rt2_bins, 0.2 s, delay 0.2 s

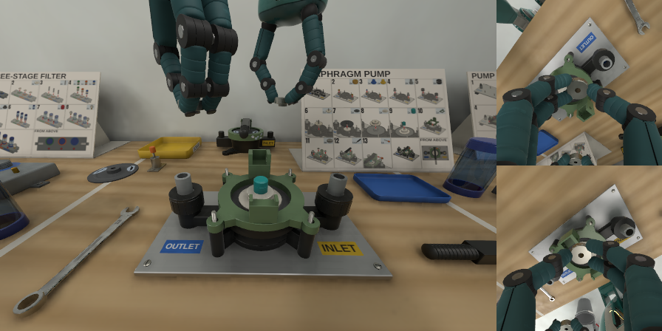R 483 -54 208, 0 1 -100, -57 -82 -1, 17, tips 0 -17 145, 12 16 146, -12 18 146. L 379 57 207, 0 -1 -100, 75 67 -1, 16, tips 0 17 145, 12 -17 146, -12 -15 147. Base. Head 0 25. Camera 201 0 215, 91 0 -42, 0 -100 0

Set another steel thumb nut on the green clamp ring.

0 126 119 97 128 128 128 251 128 128 128 128 128 128 128 128 128 121 123 97 130 128 126 253 128 128 128 128 128 128 128 128 128 128 128 128 128 128
